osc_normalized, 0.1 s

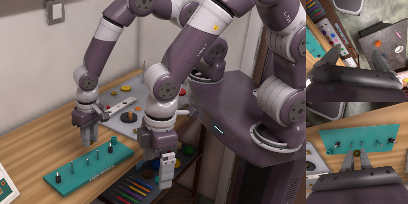R 474 -166 105, -1 -1 -100, 84 55 -1, 23. L 378 169 233, 0 0 -100, 0 100 0, 94. Base. Camera 623 717 743, -33 -81 -48, -93 36 5

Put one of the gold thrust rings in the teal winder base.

[0.119, 0.080, -0.017, 0.000, 0.000, 0.000, 1.00, 0.000, 0.000, 0.000, 0.000, 0.000, 0.000, -1.00, 0.000, 0.000, 0.000]
